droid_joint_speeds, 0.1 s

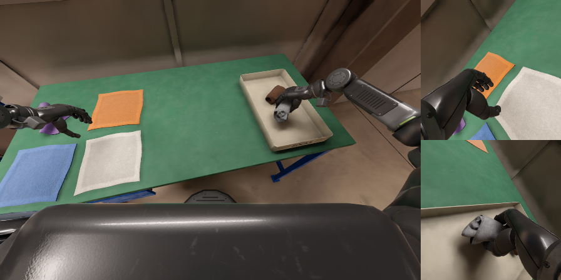R joints 63 62 -72 81 106 -54 -48, 507 -341 898, 0 0 -100, 58 81 0, 21, tips 15 28 124, 21 65 125, 4 63 126, -12 58 122, -28 60 109. L joints 12 111 -42 111 109 -20 -10, 362 487 962, 0 0 -100, -98 19 0, 50, tips 15 -14 124, 21 -79 125, 4 -79 125, -13 -80 122, -28 -82 109. Torso joints 333. Base. Head 0 60. Camera 64 0 1406, 48 0 -88, 0 -100 0

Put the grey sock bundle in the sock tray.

[-0.07, 0.02, 0.01, -0.03, 0.03, 0.04, -0.08, 0.79, 0.000, 0.000, 0.000, 0.000, 0.000, 0.000, 0.000, 0.000, 0.000, 0.000, 0.000, 0.000, 0.000, 0.000, 0.000, 0.00, 0.00, 0.00, 0.00, 0.00, 0.00, 0.00, 0.47, 0.000, 0.000, 0.000, 0.000, 0.000, 0.000, 0.000, 0.000, 0.000, 0.000, 0.000, 0.000, 0.000, 0.000, 0.000, 0.000, 0.000, 0.000, 0.00, 0.00, 0.00]
